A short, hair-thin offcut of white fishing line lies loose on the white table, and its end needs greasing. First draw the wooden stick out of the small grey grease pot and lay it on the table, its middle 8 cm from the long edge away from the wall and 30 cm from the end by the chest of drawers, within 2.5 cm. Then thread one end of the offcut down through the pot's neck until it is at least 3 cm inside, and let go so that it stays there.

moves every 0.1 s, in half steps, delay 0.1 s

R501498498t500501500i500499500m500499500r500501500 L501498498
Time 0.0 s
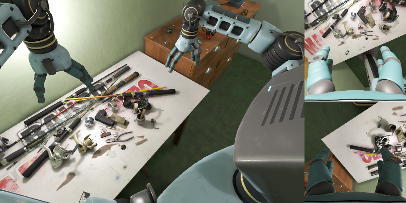C551 R537613396500600500407500464112t519434631i519566631m481566631r481434631e601569357 L442586332500600500593500536112t519566631i519434631m481434631r481566631e437545257

R501500498501498502500t500512500i500488500m500488500r500512500
R500500494501496504500
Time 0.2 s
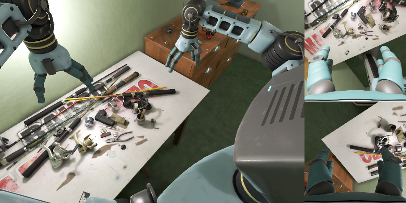C551 R537613396500600500407500464110t519437632i519563632m481563632r481437632e602569357 L442586332500600500593500536112t519566631i519434631m481434631r481566631e437545257

R499504490501490510500t500511500i500489500m500489500r500511500
R498506486500484516500t500511499i500490499m500490499r500510499
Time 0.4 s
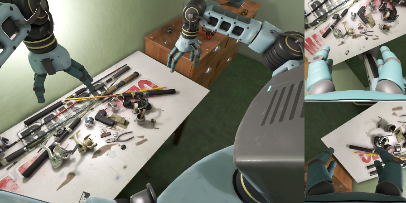C551 R536613396498600500407498462092t519446631i519555632m481555632r481445632e603570357 L442586332500600500593500536112t519566631i519434631m481434631r481566631e437545257

R497508482500478525500t500511500i500489500m500489500r500511500
R496508478500472529500t500511500i500489500m500489500r500511500
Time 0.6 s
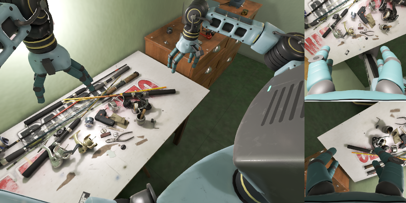C551 R536614394491600500410492457080t519453631i519549631m481549631r481451631e606571357 L442586332500600500593500536112t519566631i519434631m481434631r481566631e437546257

R495510474501470533500t500512500i500489500m500489500r500511500
R493510475501470535500t500512500i500489500m500489500r500511500
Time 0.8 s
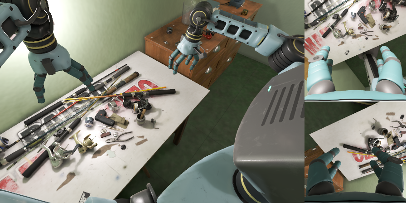C551 R535615392482598499416484449067t519460631i519543631m481543631r481457631e611573357 L442586332500600500593500536112t519566631i519434631m481434631r481566631e437546257

R493512475501472535500t500511500i500489500m500489500r500511500
R493514473500472537500t500505500i500490500m500490500r500510500
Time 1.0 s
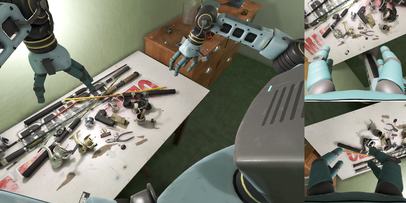C551 R534616390472596498423476441053t519467631i519536631m481536631r481464631e616576356 L442586332500600500593500536112t519566631i519434631m481434631r481566631e437546257

R493514473500474539500t500504500i500495500m500495500r500505500
R491516473502474539500t500501500i500499500m500499500r500501500
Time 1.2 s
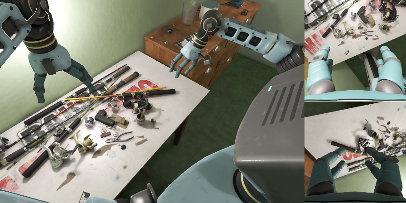C551 R533617388462592495431468435046t519469631i519532632m481532632r481468632e621579355 L442586332500600500593500536112t519566631i519434631m481434631r481566631e437546257

R491516473503476541500t500506499i500494499m500494499r500506499
R490518472503478543500t500501499i500498499m500498499r500502499
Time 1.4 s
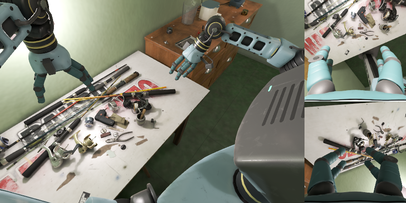C551 R532619386452587493440461430044t519471631i519531631m481531631r481469631e625583354 L442586332500600500593500536112t519566631i519434631m481434631r481566631e437546257

R488520472503482543500t500504499i500493499m500493499r500507499
R488522472506484544500t500498500i500501500m500501500r500499500
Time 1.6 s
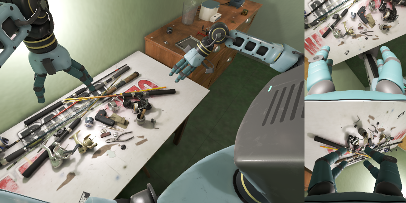C551 R530620383441580490450455426039t519473630i519528631m481528631r481472631e630586353 L442586332500600500593500536112t519566631i519434631m481434631r481566631e437546257

R486524471506486544500i500501500m500501500r500499500
R486524471506490546500
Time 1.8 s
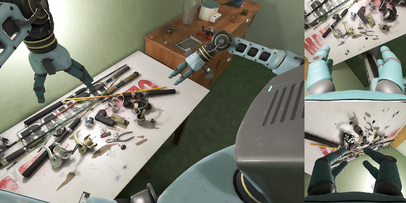C551 R529622381432572489460450423040t519472631i519528631m481528631r481472631e633590351 L442586332500600500593500536112t519566631i519434631m481434631r481566631e437546257

R484526471506494546500
R484528471508498545500
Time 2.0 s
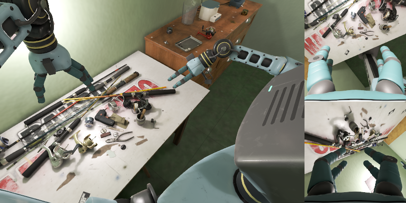C551 R527624379423562488468446422042t519471631i519529631m481529631r481471631e637594348 L442586332500600500593500536112t519566631i519434631m481434631r481566631e437546257

R481530470510502545500
R480532470510506543500
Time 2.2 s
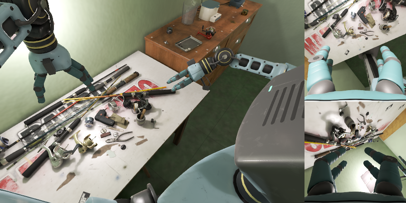C551 R525627376415552490476445420042t519471631i519529631m481529631r481471631e640598346 L442586332500600500593500536112t519566631i519434631m481434631r481566631e437546257

R477534469511512542500 L501500498
R477538469511516541500
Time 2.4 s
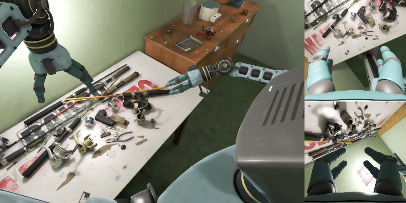C551 R523629374409541494481445419042t519471631i519529631m481529631r481471631e642601344 L442586332500600500593500536112t519566631i519434631m481434631r481566631e437546257

R475540467512522538500
R473542468511528534500
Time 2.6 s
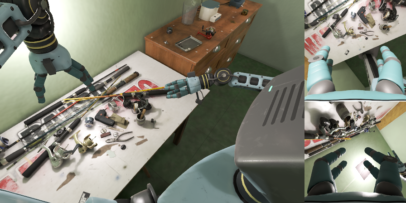C551 R521632371405530500483445418042t519471631i519529631m481529631r481471631e643605342 L442586332500600500593500536112t519566631i519434631m481434631r481566631e437546257

R471544470512534530500
R469546471513538525500
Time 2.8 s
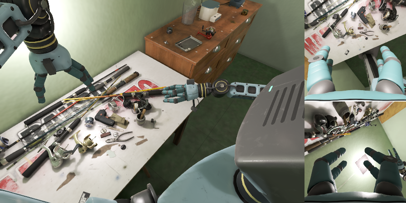C551 R518636369403520510480446418042t519471631i519529631m481529631r481471631e643611340 L442586332500600500593500536112t519566631i519434631m481434631r481566631e437546257

R469544471513540519500
R469544471514542513500
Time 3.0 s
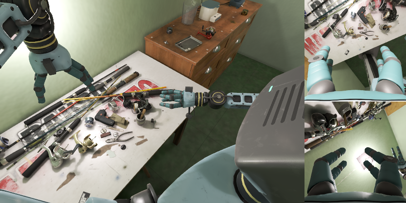C551 R515640367403513522474448418042t519471631i519529631m481529631r481471631e641616339 L442586332500600500593500536112t519566631i519434631m481434631r481566631e437546257

R469544471512544507500
R468544475511544501500
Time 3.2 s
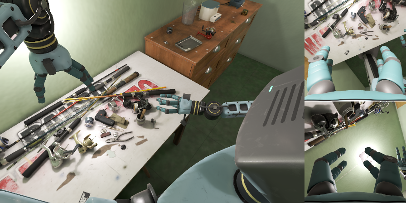C551 R513644365407509535465451420042t519471631i519529631m481529631r481471631e638620341 L442586332500600500593500536112t519566631i519434631m481434631r481566631e437545257

R468542475509544495500
R469542477508544492500
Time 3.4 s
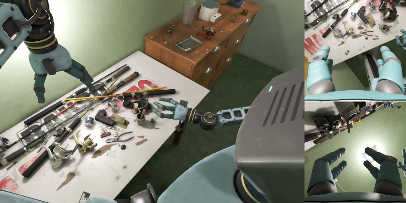C551 R510648363412509547455453424042t519471631i519529631m481529631r481471631e632625342 L442586332500600500593500536112t519566631i519434631m481434631r481566631e437545257

R471540479507542488500
R474536480507538488500
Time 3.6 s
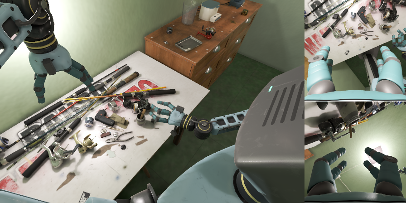C551 R507651362419510558444456430042t519471631i519529631m481529631r481471631e626630342 L442586332500600500593500536112t519566631i519434631m481434631r481566631e437545257

R481528482505530488500
R486518487504520491500
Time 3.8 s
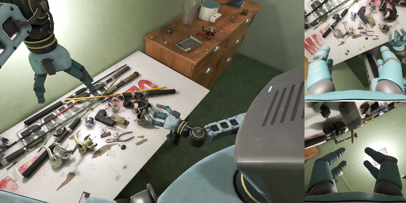C551 R505654361426512566436460435042t519471631i519529631m481529631r481471631e620635341 L442586332500600500593500536112t519566631i519434631m481434631r481566631e437545257

R494510491503512495500
hold
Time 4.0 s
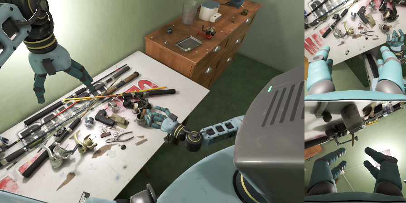C551 R504655360429513569432462437042t519471631i519529631m481529631r481471631e617637340 L442586332500600500593500536112t519566631i519434631m481434631r481566631e437545257

R501500498500502500500
hold
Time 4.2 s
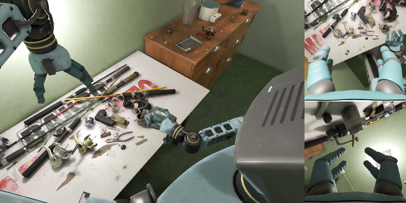C551 R504656360430513570431462438042t519471631i519529631m481529631r481471631e616638340 L442586332500600500593500536112t519566631i519434631m481434631r481566631e437545257

hold
hold
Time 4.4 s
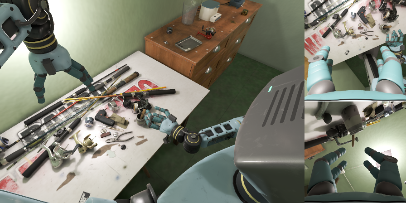C551 R504655360430513570431462438042t519471631i519529631m481529631r481471631e616638340 L442586332500600500593500536112t519566631i519434631m481434631r481566631e437546257

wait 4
R501500502t500506500i500493500m500493500r500507500
R497502505t500511500i500489500m500489500r500511500
R490506511t500502500i500497500m500497500r500503500
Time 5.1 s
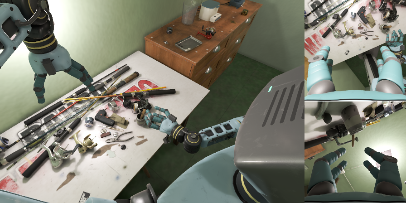C551 R504656360430513570431462438036t519474631i519526631m481526631r481474631e616638340 L442586332500600500593500536112t519566631i519434631m481434631r481566631e437546257

R484510517t500509498i500486496m500486496r500514496
R478512525t500501500i500498500m500498500r500502500
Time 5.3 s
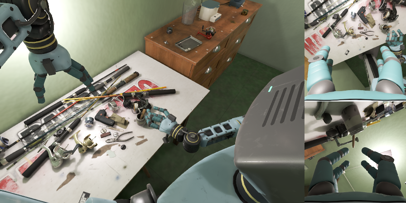C551 R503656361430513570431462438028t519478631i519522631m481522631r481478631e615638340 L442586332500600500593500536112t519566631i519434631m481434631r481566631e437546257

R473516530t500510498i500486496m500486496r500514496
R473516530t500501501i500501502m500501502r500499502
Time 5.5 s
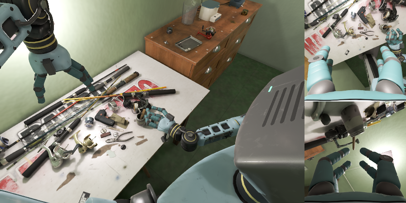C551 R501658363430513570431462438020t519481630i519517629m481517629r481483629e613638340 L442586332500600500593500536112t519566631i519434631m481434631r481566631e437545257

R476514525t500505499i500493498m500493498r500507498
R484508517t500497501i500504502m500504502r500496502
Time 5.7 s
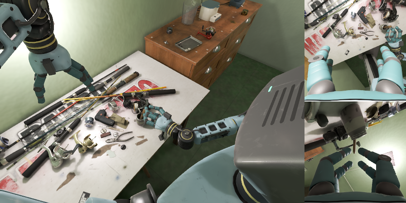C551 R498659366430513570431462438014t519484630i519514629m481514629r481486629e611639341 L442586332500600500593500536112t519566631i519434631m481434631r481566631e437545257

R490506511t500498501
Ri500505502m500505502r500495502
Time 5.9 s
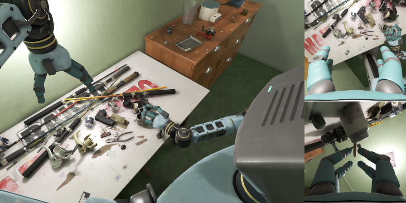C551 R497660368430513570431462438014t519484630i519514629m481514629r481486629e610639341 L442586332500600500593500536112t519566631i519434631m481434631r481566631e437545257

hold
hold
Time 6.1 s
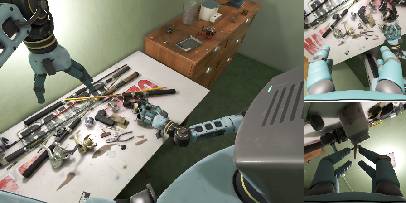C551 R496660368430513570431462438019t519482631i519517631m481517631r481483631e610639341 L442586332500600500593500536112t519566631i519434631m481434631r481566631e437546257

Rt500504500i500496500m500496500r500504500
hold
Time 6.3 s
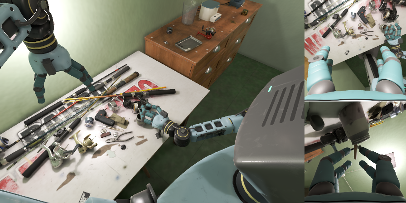C551 R496660368430513570431462438018t519483631i519517631m481517631r481483631e610639341 L442586332500600500593500536112t519566631i519434631m481434631r481566631e437546257

Rt500505500i500495500m500495500r500505500
Rt500505500i500501500m500496500r500504500
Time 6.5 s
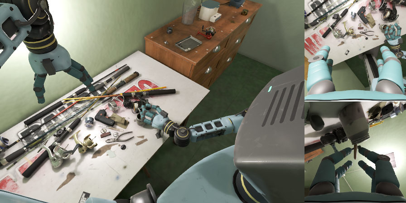C551 R496660368430513570431462438012t519486631i519514631m481514631r481486631e610639341 L442586332500600500593500536112t519566631i519434631m481434631r481566631e437546257

Rt500505500m500496500r500504500
Rt500505500m500495500r500505500
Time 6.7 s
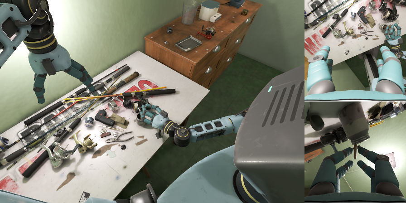C551 R497660368430513570431462438010t519489631i519515631m481511631r481489631e610639341 L442586332500600500593500536112t519566631i519434631m481434631r481566631e437546257

Rt500505500
Rt500505500m500495500r500505500
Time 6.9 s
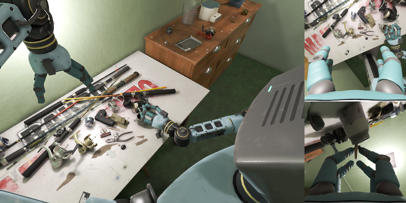C551 R497660368430513570431462438008t519492631i519516631m481509631r481491631e610639341 L442586332500600500593500536112t519566631i519434631m481434631r481566631e437546257

Rt500504500m500495500r500505500
Rt500502499i500494499m500496499r500504499
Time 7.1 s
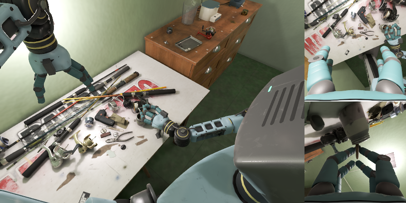C551 R497660368430513570431462438006t519495631i519516631m481507631r481493631e610639341 L442586332500600500593500536112t519566631i519434631m481434631r481566631e437546257

Rt500505498i500489497m500491496r500509496
Rt500507496i500485494m500487493r500513493
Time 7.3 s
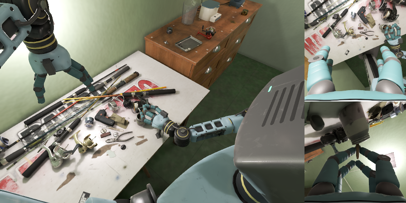C551 R496660368430513570431462438003t519495631i519514631m481506631r481494631e610639341 L442586332500600500593500536112t519566631i519434631m481434631r481566631e437546257

R502498499i500487495
R502494499t500508496i500487495
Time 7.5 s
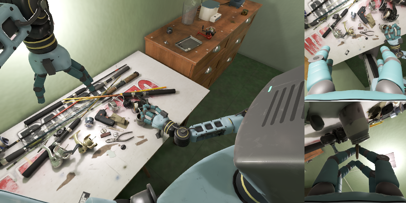C551 R496660368430513570431462438002t519495630i519514631m481506631r481494631e610639341 L442586332500600500593500536112t519566631i519434631m481434631r481566631e437546257

R502486501
R505466503497500497500
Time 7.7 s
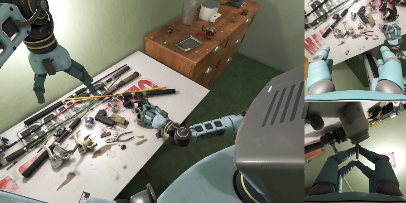C551 R497659368430513570431462438002t519495630i519514631m481506631r481494631e610639341 L442586332500600500593500536112t519566631i519434631m481434631r481566631e437546257

R507446504497500495500
R510428506494500491500
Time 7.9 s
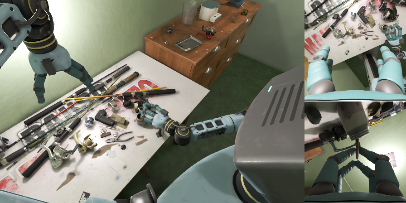C551 R497656369430515570431462439002t519495630i519514631m481506631r481494631e610637342 L442586332500600500593500536112t519566631i519434631m481434631r481566631e437546257

R510420508491498490500e507456533
R508430506491498490500
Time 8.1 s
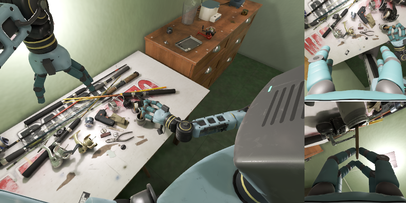C551 R498649369430519569430463439002t519495630i519514631m481506631r481494631e611634345 L442586332500600500593500536112t519566631i519434631m481434631r481566631e437546257

R507450502
R504472501497500497500
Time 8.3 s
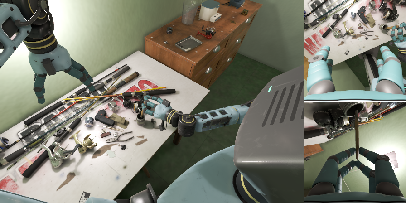C551 R498644370430522568429463440002t519495630i519514631m481506631r481494631e612631347 L442586332500600500593500536112t519566631i519434631m481434631r481566631e437546257

hold
hold
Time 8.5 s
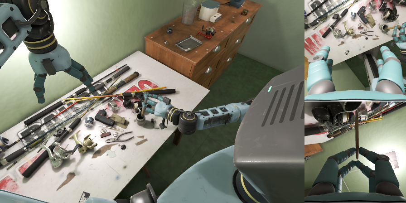C551 R498643370430523568429463440002t519495630i519514631m481506631r481494631e612630348 L442586332500600500593500536112t519566631i519434631m481434631r481566631e437546257

hold
R504500501497500497500 L504500499t500494500i500506500m500506500r500494500
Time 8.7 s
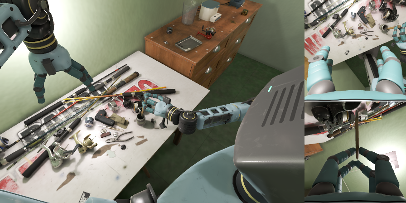C551 R498643370431523568429463440002t519495630i519514631m481506631r481494631e612630348 L442586332500600500593500536112t519566631i519434631m481434631r481566631e437546257

R505500505494500493500 L505504497t500488500i500512500m500512500r500488500
R512500513488498487500 L511516493500504500500t500488500i500512500m500512500r500488500
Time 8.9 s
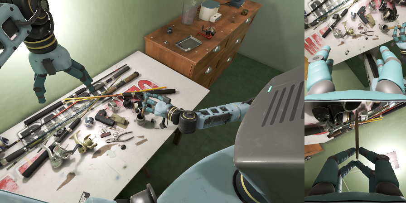C551 R499643370431525568428463441002t519495630i519514631m481506631r481494631e612629348 L442586332500600500593500536105t519560631i519439631m481439631r481561631e437546257

R516502521484498479500 L515532488501508498500t500489500i500511500m500511500r500489500
R522502529478496473500 L526554481501512496500t500489500i500511500m500511500r500489500
